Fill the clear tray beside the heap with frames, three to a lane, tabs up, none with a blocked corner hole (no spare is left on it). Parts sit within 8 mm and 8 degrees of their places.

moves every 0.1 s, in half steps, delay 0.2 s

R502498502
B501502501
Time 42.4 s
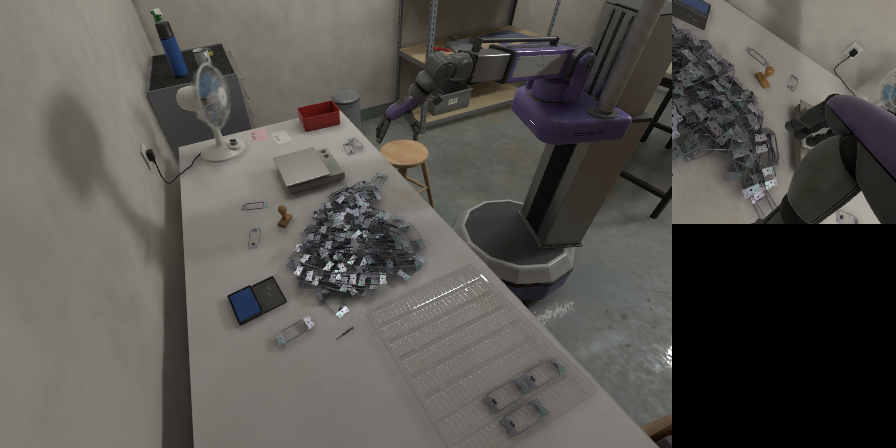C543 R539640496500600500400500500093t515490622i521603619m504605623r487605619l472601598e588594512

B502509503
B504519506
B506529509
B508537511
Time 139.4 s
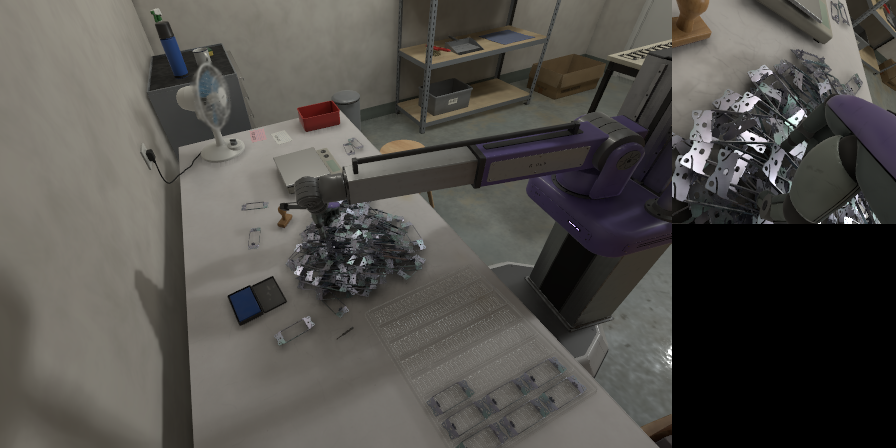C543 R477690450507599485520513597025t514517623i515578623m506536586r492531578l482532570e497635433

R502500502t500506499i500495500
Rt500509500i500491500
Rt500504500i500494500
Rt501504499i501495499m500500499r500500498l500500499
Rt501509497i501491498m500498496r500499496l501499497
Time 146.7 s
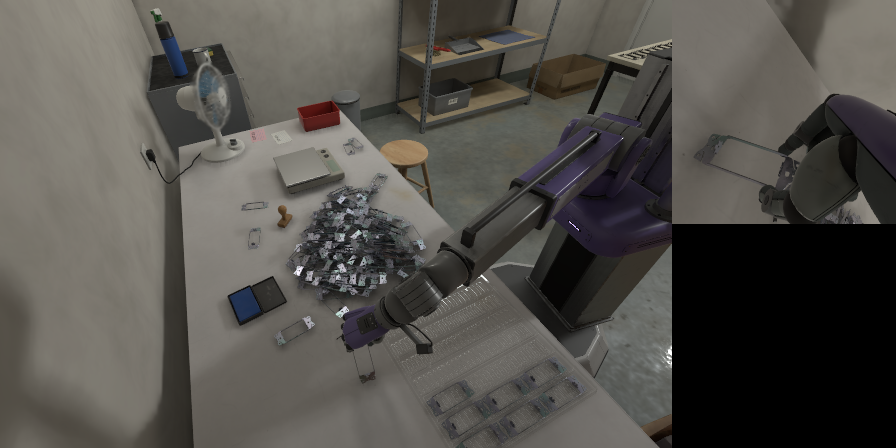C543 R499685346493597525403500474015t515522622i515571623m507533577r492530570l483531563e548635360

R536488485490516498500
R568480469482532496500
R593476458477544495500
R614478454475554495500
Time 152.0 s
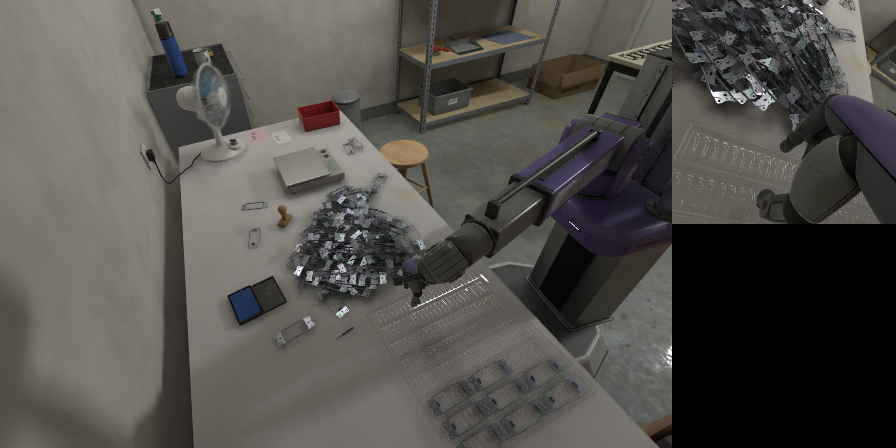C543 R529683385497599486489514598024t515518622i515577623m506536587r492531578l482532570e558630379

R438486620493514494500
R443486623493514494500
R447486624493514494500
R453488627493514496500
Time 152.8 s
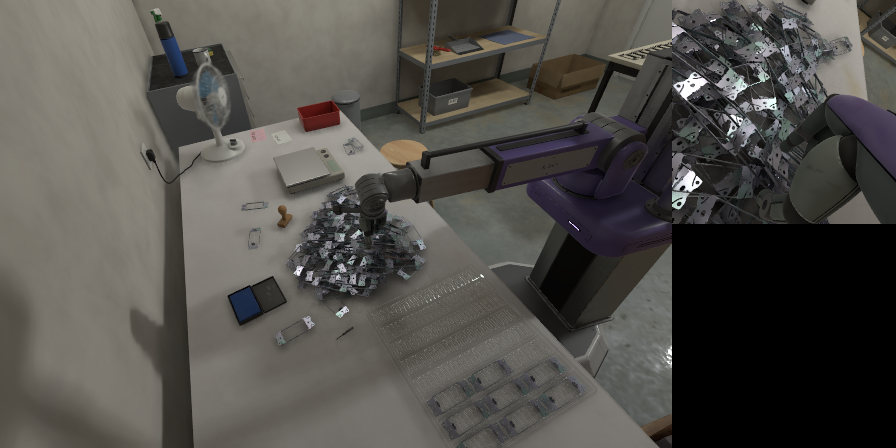C543 R508679431501597475509524597024t515518622i515577623m506536587r492531578l482532570e534624422

R480486635492512498500
R486488636492512498500
R492488633492512498500
R498488628492512498500
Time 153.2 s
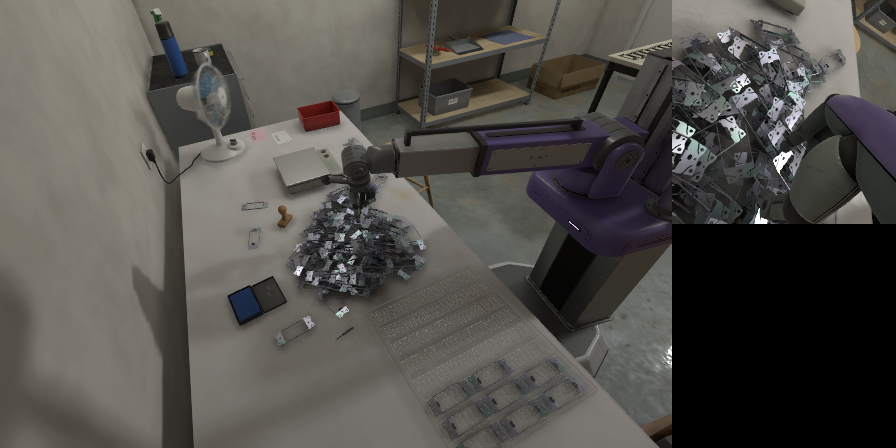C543 R504677457500595470517530594024t515518622i515577623m506536587r492531578l482532570e528622446

R500490618494512499500
R501492592496510499500
R502494566498506500500
R503496533
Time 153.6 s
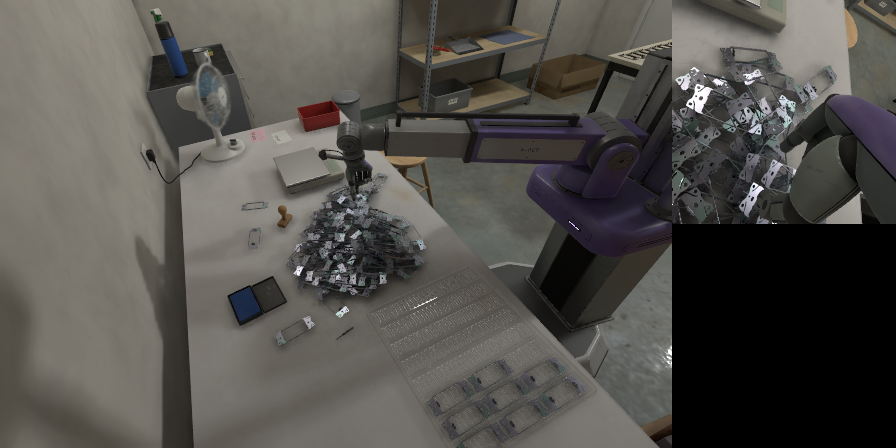C543 R503675479499594465524534591024t515518622i515577623m506536587r492531578l482532570e526620468

hold
hold
hold
hold
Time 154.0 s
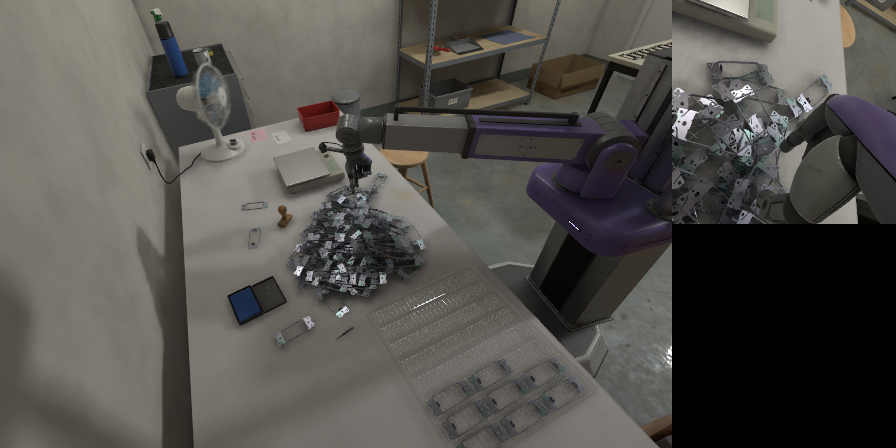C543 R504675483499594465525534590024t515518622i515577623m506536587r492531578l482532570e526620472

hold
R500498498
hold
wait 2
R509500516500490500500
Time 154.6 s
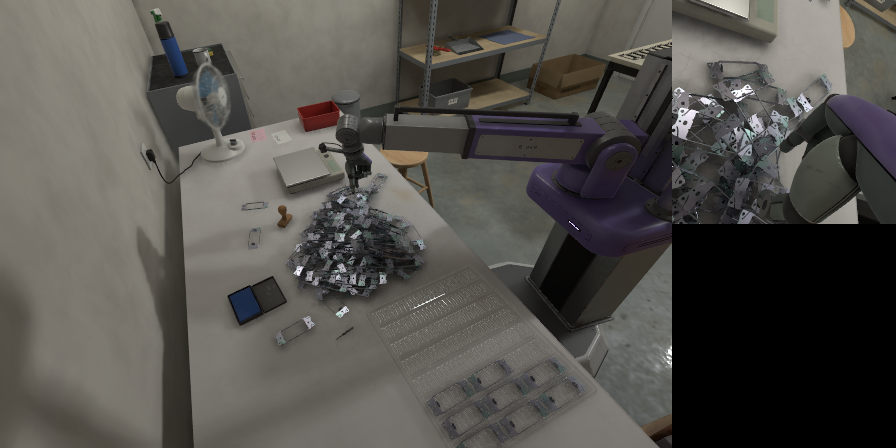C543 R503675483499594465525534591024t515518622i515577623m506536587r492531578l482532570e526620471

R518502539500478500500
R534504571500460500500
R545504595500446498500
R558506610505436497500
R565508616507434495500
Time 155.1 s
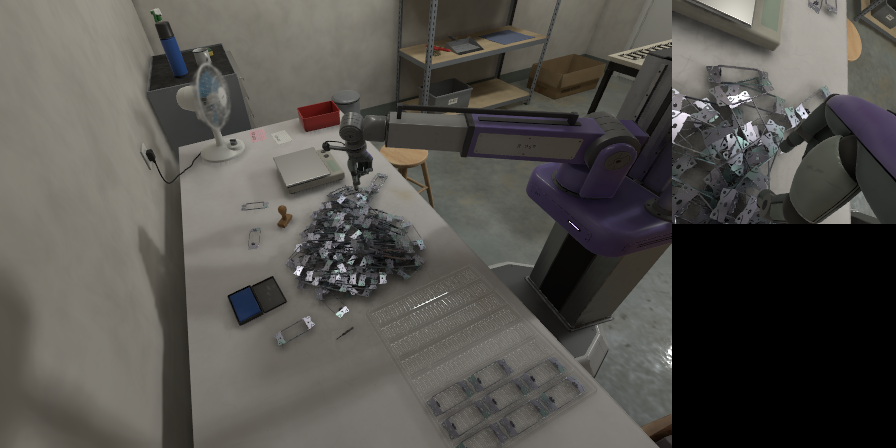C543 R508675492505594465509534594024t515518622i515577623m506536587r492531578l482532570e533620481

R572508615512432492500
R573508609512434490500
R576508604515436487500
R574508593515442487500
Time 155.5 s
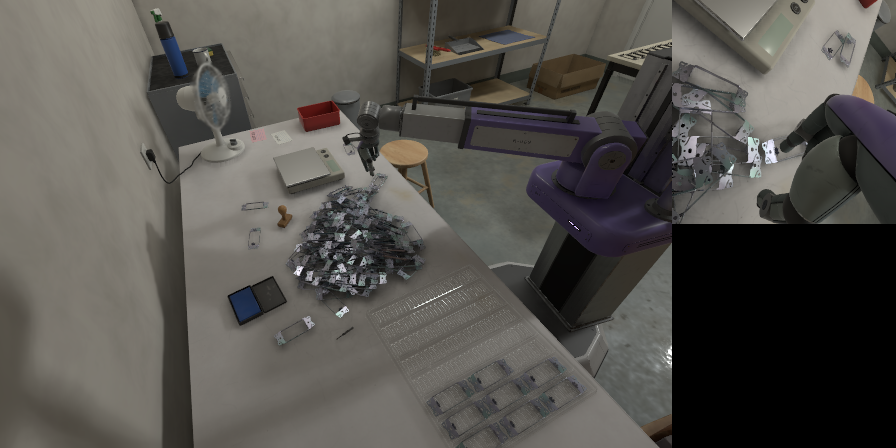C543 R521677514523594476469531590024t515518622i515577623m506536587r492531578l482532570e547622496

R560504574515454489500
R541502549510468492500
R521500525507484495500
hold
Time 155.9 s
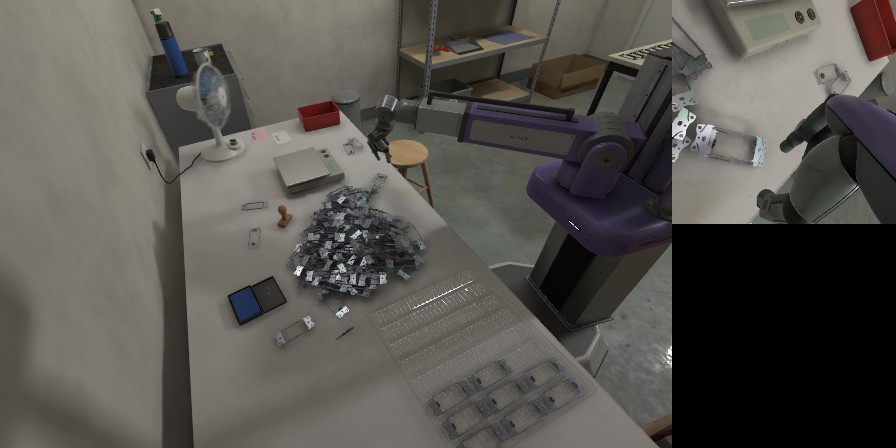C543 R534678531536593494441527576024t515518622i515577623m506536587r492531578l482532570e559624505

hold
hold
hold
hold
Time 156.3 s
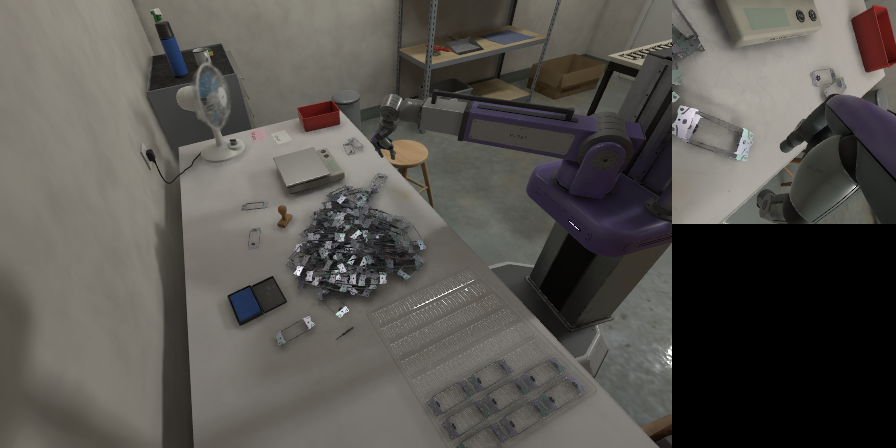C543 R536678534537593498438526574024t515518622i515577623m506536587r492531578l482532570e560625506

R511504508490498510500
R521510517477494522500
R539518531463492539500
R549522539456492552500
R549520539461496551500
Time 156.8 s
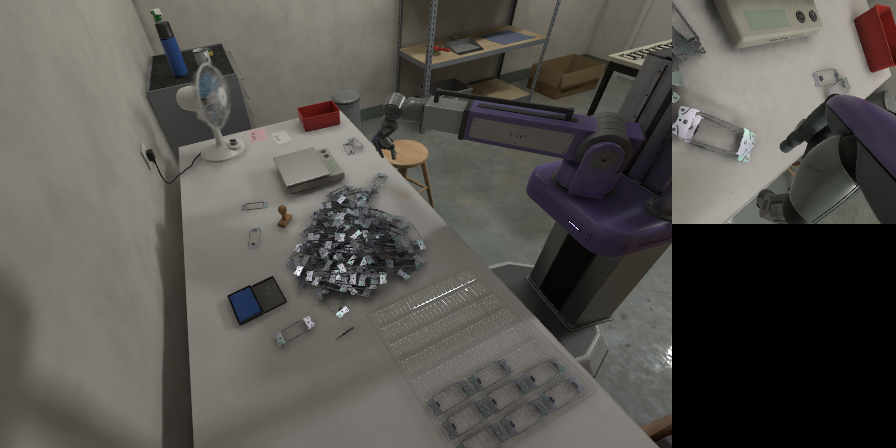C543 R538680535529595490434527570024t515518622i515577623m506536587r492531578l482532570e569626513

R537516528471500541500
R519508514485502523500
hold
R502500500
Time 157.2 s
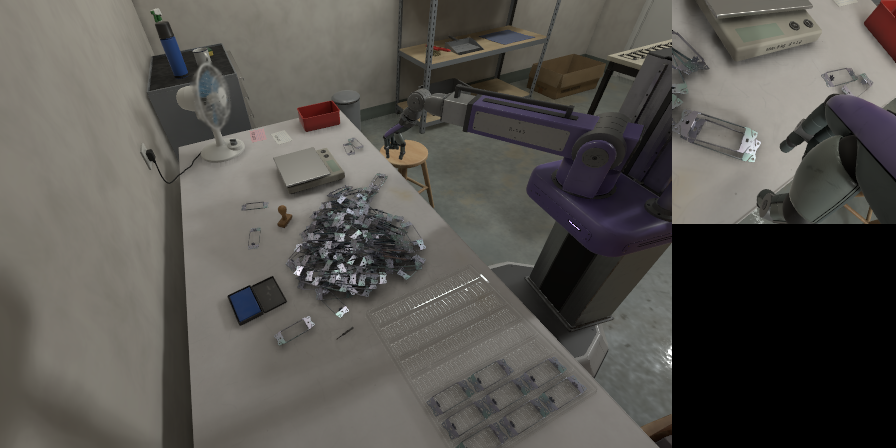C543 R545684541501595468425522563024t515518622i515577623m506536587r492531578l482532570e587631526

hold
hold
R488496491511496494500
R471496482525492489500
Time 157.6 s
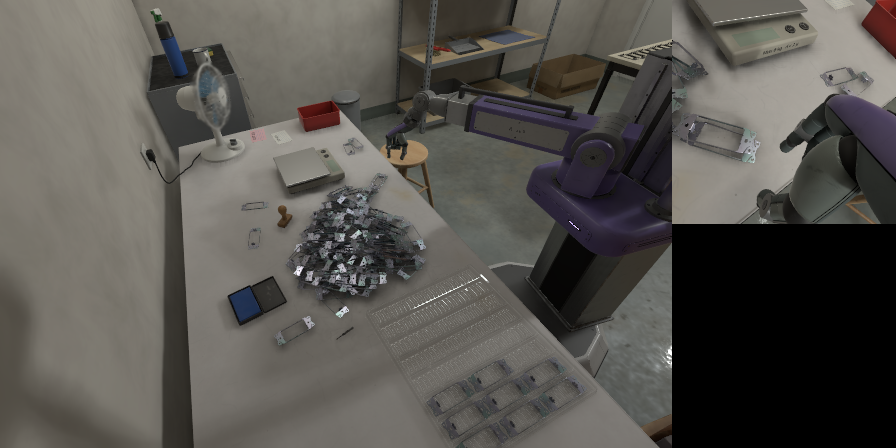C543 R545684541499594467425521563024t515518622i515577623m506536587r492531578l482532570e588632526

R448500465545486481500
R431510449560480476500
R420524426571474472500
R420540414575470475500
